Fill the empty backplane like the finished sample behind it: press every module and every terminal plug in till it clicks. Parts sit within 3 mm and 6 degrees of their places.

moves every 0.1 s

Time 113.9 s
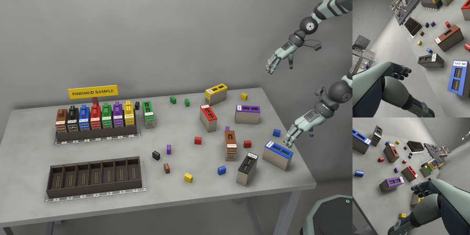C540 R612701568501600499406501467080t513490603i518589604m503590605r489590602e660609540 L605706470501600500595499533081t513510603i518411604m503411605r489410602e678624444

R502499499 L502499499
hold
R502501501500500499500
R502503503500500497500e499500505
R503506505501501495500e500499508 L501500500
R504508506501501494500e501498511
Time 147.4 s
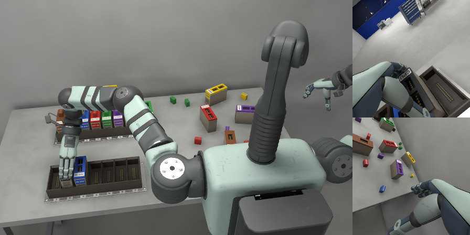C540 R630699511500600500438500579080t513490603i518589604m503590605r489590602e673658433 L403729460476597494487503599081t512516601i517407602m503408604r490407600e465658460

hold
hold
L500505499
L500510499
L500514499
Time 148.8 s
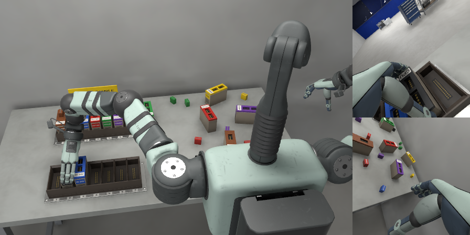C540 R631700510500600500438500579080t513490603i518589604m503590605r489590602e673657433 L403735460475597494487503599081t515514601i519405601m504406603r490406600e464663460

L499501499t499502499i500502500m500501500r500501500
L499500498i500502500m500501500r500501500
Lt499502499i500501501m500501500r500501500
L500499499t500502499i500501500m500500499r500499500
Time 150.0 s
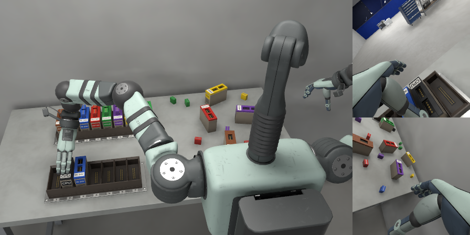C540 R630699511500600500438500579080t513490603i518589604m503590605r489590602e673658433 L403719460476597494487502599081t513528593i518394593m503393594r490394592e466652459

L500464498
L500479498
hold
hold
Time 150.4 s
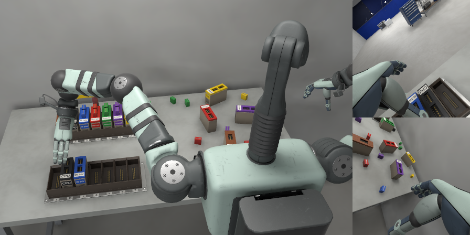C540 R630699510500600500438500578080t513490603i518589604m503590605r489590602e673658433 L403709460476597494487503599081t513527593i518394594m503393594r490394592e465646457

hold
hold
hold
L500498498
L499495498501498501500
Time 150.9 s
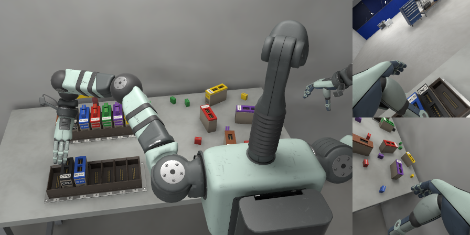C540 R630699511500600500438500579080t513490603i518589604m503590605r489590602e673658433 L403709460476597494487503599081t513527593i518394594m503393594r490394592e465646457

L499497498504494501500
L498504498509489502500
L498512499513483502500
L499515501515478502500e485488485
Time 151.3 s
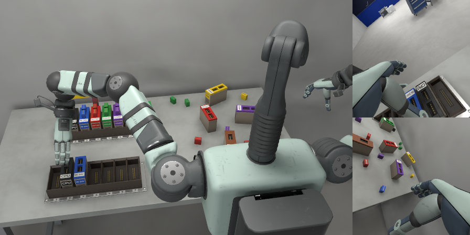C540 R630699511500600500438500578080t513490603i518589604m503590605r489590602e673658433 L403710460474596501472491596081t513527593i518394594m503393594r490394592e462643453

L501517503517474500500e483486481
L505518506518470499500e480486478
L509518511519465498500e478488475
L513516516518462496500e477488472
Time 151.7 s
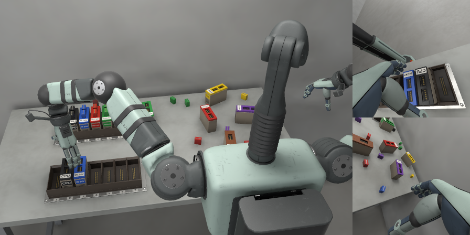C540 R630699511500600500438500578080t513490603i518589604m503590605r489590602e673658433 L404718464471595513435470570081t513527593i518394594m503394594r490394592e455637445

L518513521517460493500e476490468
L524507526516459489500e476491465
L530501530514459486500e476495464
L534498533511461484500e477500466
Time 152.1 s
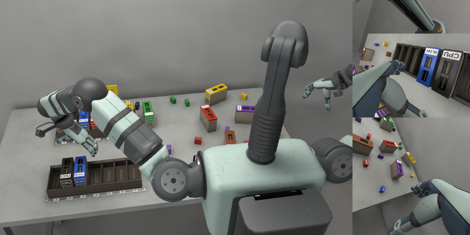C540 R630699511500600500438500578080t513490603i518589604m503590605r489590602e673658433 L414722475474595518405472513081t513527593i518394594m503394594r490394592e445633430

L537500533507463483500e478507470
L537500531504466483500e479512474
L536499527501469485500e481515478
L534496522498471486500e483516479
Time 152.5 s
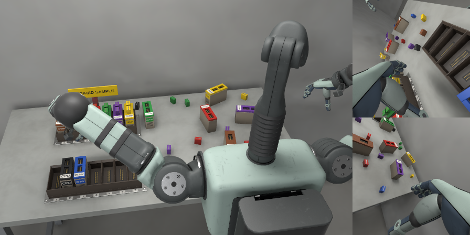C540 R630699511500600500438500578080t513490603i518589604m503590605r489590602e673658433 L429722488489598515407495463081t513527593i518394594m503394594r490394592e437636419

L532492516497474488500e484518481
L528486511496476490500e485519481
L524481505496479491500e487519481
L520478500496481493500e489518482
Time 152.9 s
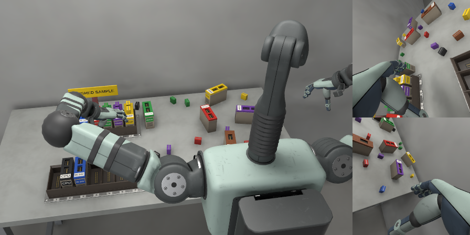C540 R630699511500600500438500579080t513490603i518589604m503590605r489590602e673658433 L442717494500600508426505433081t513527593i518394594m503394594r490394592e430644410

L514478495496483495500e491517484
L508479491496484497500e492517485
L504480488496486499500e493516486
L500481485497487500500e495514487
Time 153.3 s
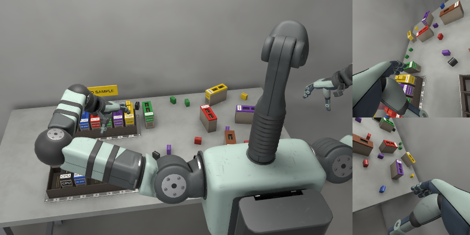C540 R630699511500600500438500578080t513490603i518589604m503590605r489590602e673657433 L446708491504600503444505417081t513527593i518394594m503394594r490394592e427651403

L497482484498488501500e496513488
L495484485498490502500e496512489
L494487486498492502500e498508493
L495490487499493501500e499506494
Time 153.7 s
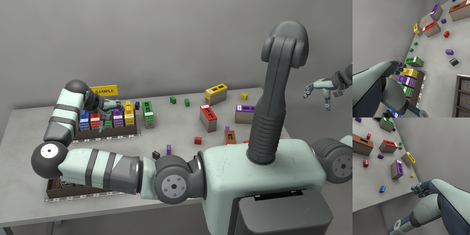C540 R630699510500600500438500578080t513490603i518589604m503590605r489590602e673658433 L444702485502600501457501410081t513527593i518395594m503394594r490394592e425657398

L495492489499494501500e499506496
L496494492499496501500
hold
L500499498
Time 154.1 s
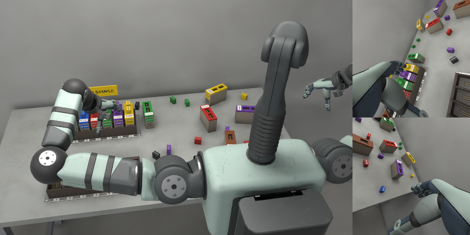C540 R630699510500600500438500578080t513490603i518589604m503590605r489590602e673658433 L442699482500600500463500407081t513527593i518394594m503394594r490394592e425659396

hold
hold
L510503505501497500500
L522507513501495500500
L536511522500493501500
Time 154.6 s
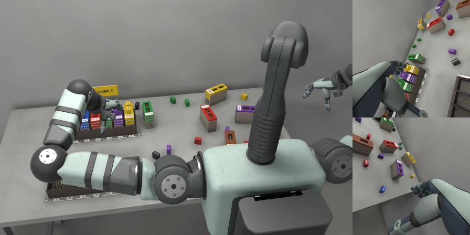C540 R630699510500600500438500579080t513490603i518589604m503590605r489590602e673658433 L446701484500600500466500406081t513527593i518394594m503394594r490394592e425657397

L545514529500491500500
L551516531500489500500
L551517531501489500500
L551516531501489500500
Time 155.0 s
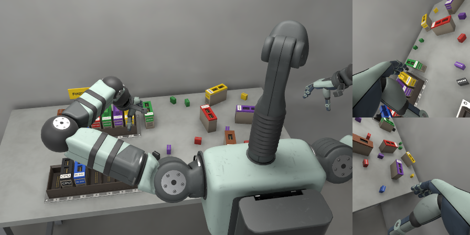C540 R630699511500600500438500579080t513490603i518589604m503590605r489590602e673657433 L466708497499600500480499402081t513527593i518394594m503394594r490394592e431646413

L550516531501490499500e530483556
L550516531501490499500e535489556
L549516531501489499500e542493556
L549516531501489500500e548496554
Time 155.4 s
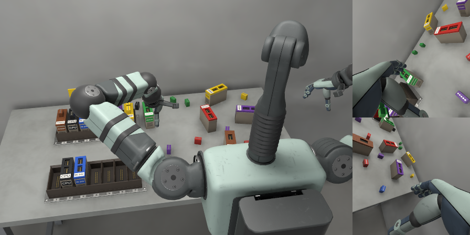C540 R630699511500600500438500579080t513490603i518589604m503590605r489590602e673658433 L487715511500600500496500400081t513527593i518394594m503394594r490394592e445639437

L549516531500489500500e552501550
L549516530500489500500e556507546
L549516530501489500500
L549516530501490500500
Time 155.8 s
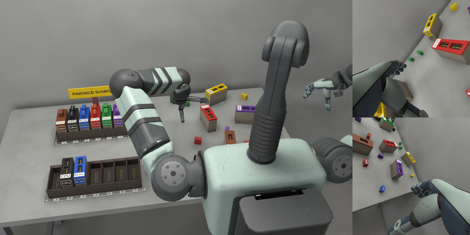C540 R631699511500600500438500579080t513490603i518589604m503590605r489590602e673658433 L508722525499600500512500401081t513527593i518394594m503394594r490394592e468641456

L549516531501490500500
L548516531501490500500
L547516529501490500500
L538513524501491500500
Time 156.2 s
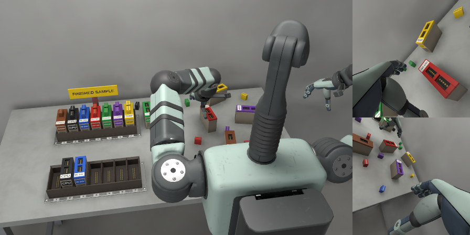C540 R631699511500600500438500579080t513490603i518589604m503590605r489590602e673658433 L528729538499600500526500403081t513527593i518394594m503394594r490394592e496651466

L528508517501493500500
L514503509
hold
hold
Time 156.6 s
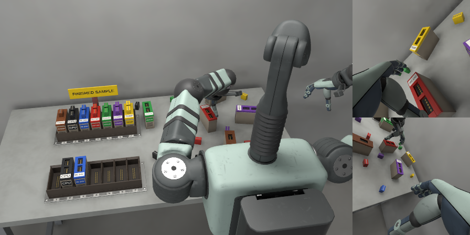C540 R631699511500600500438500579080t513490603i518589604m503590605r489590602e673658433 L536732543499600500532501405081t513527593i518394594m503394594r490394592e509658467

hold
hold
hold
hold
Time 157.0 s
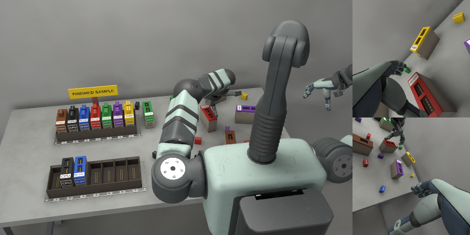C540 R631699511500600500438500578080t513490603i518589604m503590605r489590602e673658433 L536732543499600501532501405081t513527593i518394594m503394594r490394592e509658467

L499498498
hold
hold
hold
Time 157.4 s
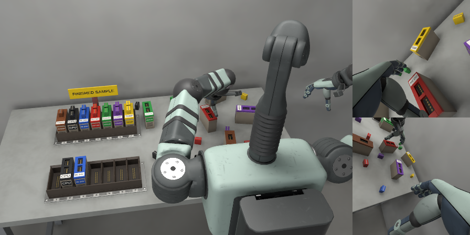C540 R631699511500600500438500579080t513490603i518589604m503590605r489590602e673658433 L536731543499600501532501405081t513527593i518394594m503394594r490394592e509657467

L499509496499500499500t500499501i500502501m500502501r500502501
L500519495499501499500t500496503i500505504m500505504r500505504
L499521496t500496503
L499515497t500496503i500505504m500505504r500504503
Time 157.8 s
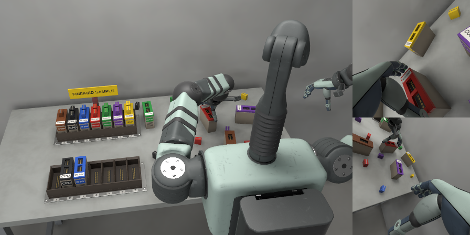C540 R631699511500600500438500579080t513490603i518589604m503590605r489590602e673658433 L536738542500600500531500405081t513524595i518399597m503398598r490398595e509660467

L499508498i500506504m500505504r500505503
Lt500498502i500507504m500506504r500505503
Lt500498502i500502501m500506503r500505503
Lt500497502m500506503r500504503
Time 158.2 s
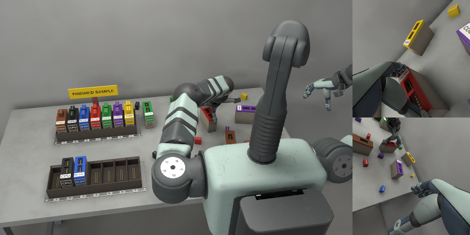C540 R631699511500600500438500578080t513490603i518589604m503590605r489590602e673658433 L536740542500600500531500405081t513521598i518402600m503405602r490404599e509662468

Lt500495502m500506503r500504503
Lt500497501r500505503
Lt500495502i500505502m500501500
Lt500485505i500511504m500505500r500504501
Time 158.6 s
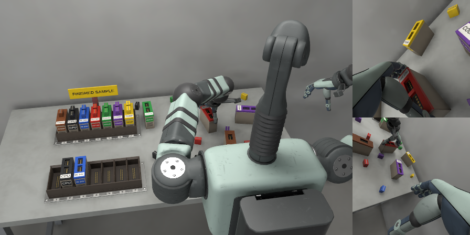C540 R631699511500600500438500579080t513490603i518589604m503590605r489590602e673658433 L537740542500600500531500405081t513518599i518404600m503407604r490407601e509662468

Lt500473506i500516505m500509500r500506502
Lt500471506i500515504m500510501r500506502
Lt499471505i500517505m500512502r500506502
Lr500507502
L497498498t497472505
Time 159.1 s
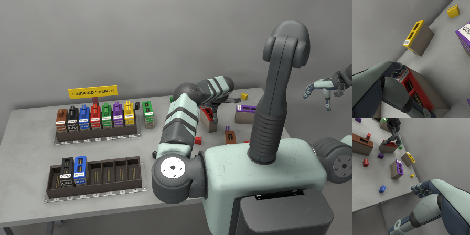C540 R631699511500600500438500579080t513490603i518589604m503590605r489590602e673657433 L537739542500600500531500405081t514515601i518406601m503407604r490407601e509662468

L493489495499504500500r500508502
L486480491499511500500e467480499
L473475482500521500500e440473496
L462476474500530500500e423472488
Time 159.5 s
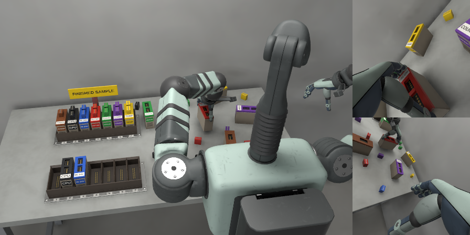C540 R631700511500600500438500578080t513490603i518589604m503590605r489590602e673658433 L531734539500600499515499401081t514515601i518406601m503407604r489407601e495654467

L455479467500537500500t496472504m501513502r501507502
L451483464500541499500
L450487462500543499500
L450488463500544500500
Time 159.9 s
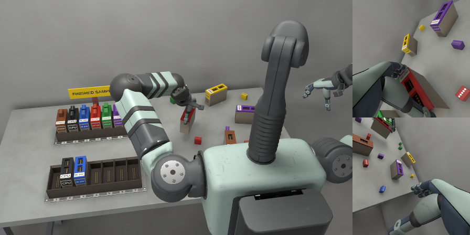C540 R630699511500600500438500578080t513490603i518589604m503590605r489590602e673658433 L512727525500600500461500408081t514515601i518405601m503407604r490407601e461645454

L450488463500545500500t495474504r501509502
L449487463500545500500
L448487463500544500500
L448488463500544500500
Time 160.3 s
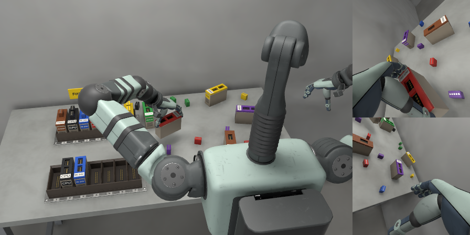C540 R630699511500600500438500579080t513490603i518589604m503590605r489590602e673658433 L491722509500600500414500449081t512515601i518405601m503407604r490407601e445643439

L448488464500544500500m501514502r500508502
L448488464500544501500
L448488463499544501500
L448488463499544501500
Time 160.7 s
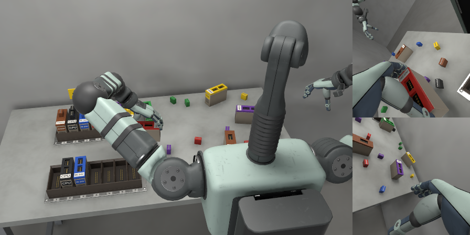C540 R630699511500600500438500579080t513490603i518589604m503590605r489590602e673658433 L470718494500600501401500510081t512515601i518405601m503407604r490407600e446637435

L448487464500544501500
L448487464500544501500
L448486463500544501500
L448486463499544501500t498475504i499518505
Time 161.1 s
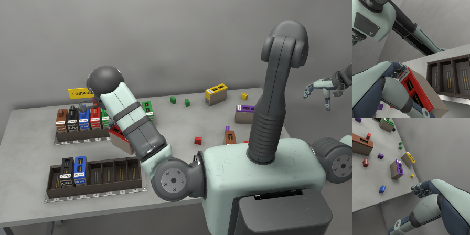C540 R630699511500600500438500579080t513490603i518589604m503590605r489590602e673658433 L449713479501600501425500567081t512515601i518405601m503407604r490407600e458628440

L451489466499541502500
L456492470500536502500
L462496473500532501500
L471505479500525500500
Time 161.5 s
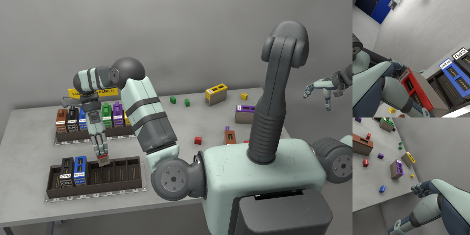C540 R630699511500600500438500579080t513490603i518589604m503590605r489590602e673658433 L431710467500600501469499595081t512515601i518405601m503407604r490407600e470628449

L481512486499517500500
L490510492500509500500
hold
hold
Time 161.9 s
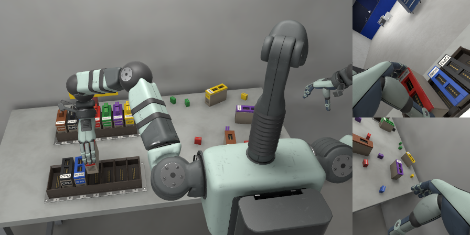C540 R630699511500600500438500579080t513490603i518589604m503590605r489590602e673658433 L425714463500600501485499599081t512515601i518405601m503407604r490407600e473635455

hold
L501502498498501503500
L501507498498501505500t498476504i499518505r501509503
L501518499498501504500e508522514
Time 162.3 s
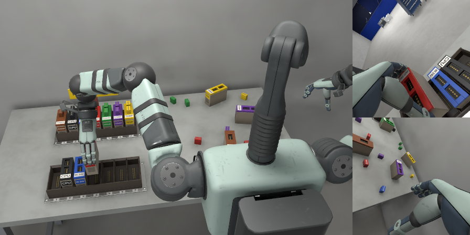C540 R630699510500600500438500579080t513490603i518589604m503590605r489590602e673658433 L426715463496600499486501599081t512515601i518405601m503407604r490407600e476637457

L500527499e500529513
L499527498t498477504r500510503e497527510
L499520498
L500515498
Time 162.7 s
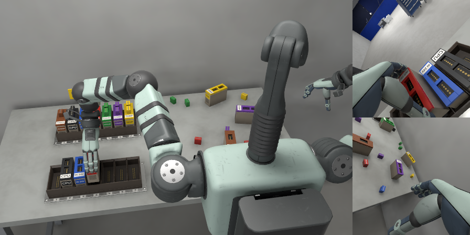C540 R630699511500600500438500578080t513490603i518589604m503590605r489590602e673658433 L425726463495600498487502599081t513515601i517405601m503407604r490407601e476647462

L501514498
L500513499
L500514498
L499513498t496477504r501511503
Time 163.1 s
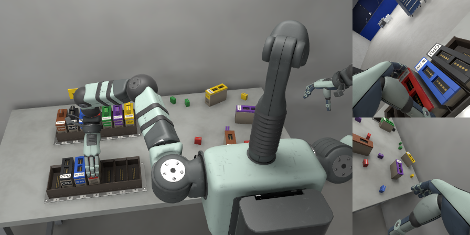C540 R631699511500600500438500579080t513490603i518589604m503590605r489590602e673658433 L426731463495600498487501599081t513515601i517406601m503407604r490407601e476651463

L499514498
L499516498
L499518498
L499514499
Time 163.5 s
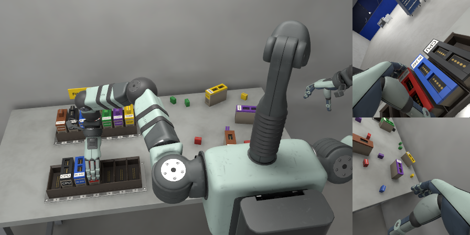C540 R631700510500600500438500579080t513490603i518589604m503590605r489590602e673658433 L426735463495600498487501599081t513516601i517406601m503407604r490407601e475654463

Lt501470504m500511501r500506502
hold
hold
L499505498t500478504i500514504m501509501r500505502
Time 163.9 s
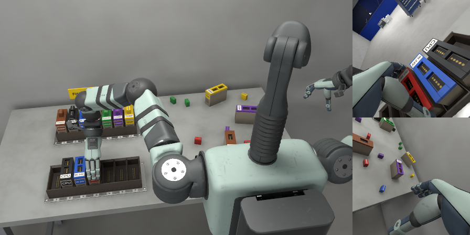C540 R631700510500600500438500579080t513490603i518589604m503590605r489590602e673658433 L426735463495600498487502599081t514514601i517405600m503406604r490406600e474654463

L499501497t500494502i500505502m500504501r500502501
L499500497t500501499i500501500m500501500r500501500
Lt500502499i500501500m500501500r500501500
Lt500501499i500501500m500500499r500500499
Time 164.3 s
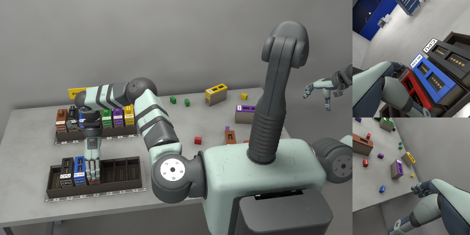C540 R630699511500600500438500578080t513490603i518589604m503590605r489590602e673658433 L426735463495600498487501599081t514516600i517403600m503405603r489405600e475654463

L500499498t500501499i500499500m500499499r500499499
L500498498t498502498i500497498m500497498r500497498
L499494498t500506496i500493495m500492495r500492495
L499477498t502510492i500491493m501490493r500491494
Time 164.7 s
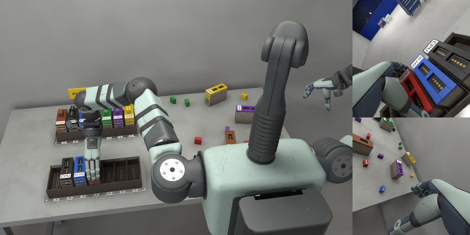C540 R630699511500600500438500578080t513490603i518589604m503590605r489590602e673658433 L426734463495600498487502599081t513520598i517401598m503402601r489402598e475653463

L500462498t500508494m501492494r500491494
L501469498i500497498r500495496
L500487498t499500500
hold
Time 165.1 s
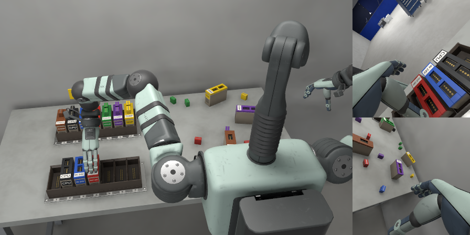C540 R631699510500600500438500579080t513490603i518589604m503590605r489590602e673658433 L426723463495600498487501599081t513527592i518394593m503394595r489393592e476646461

hold
hold
hold
hold
